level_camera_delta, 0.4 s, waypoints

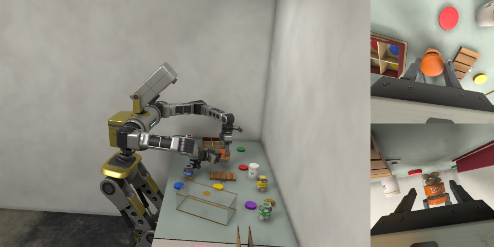R 238 867 1725, 82 34 46, -49 0 87, 84. L 264 829 1744, 0 100 0, 4 0 -100, 55. Base. Camera 938, 1 35 94, 100 -2 0

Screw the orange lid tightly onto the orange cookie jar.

R478491489 L500522500500500500490 B500500500
